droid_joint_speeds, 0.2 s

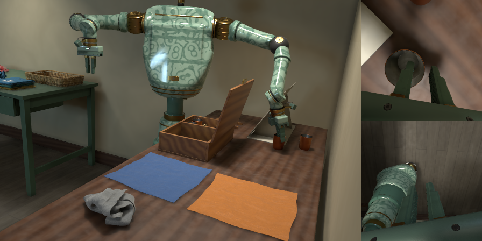R joints 70 84 -74 125 119 -105 76, 328 -381 300, -1 1 -100, -4 -100 -1, 16. L joints 71 67 -118 79 -125 60 114, 346 560 63, -6 28 -96, 98 22 1, 25. Torso joints 481. Base. Camera 1782 240 516, -95 -11 -28, -13 99 7

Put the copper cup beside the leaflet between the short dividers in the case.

[0.00, 0.00, 0.00, 0.00, 0.00, 0.00, 0.00, 0.86, 0.00, 0.00, 0.00, 0.00, 0.00, 0.00, 0.00, 0.80, 0.000, 0.000, 0.000, 0.00]
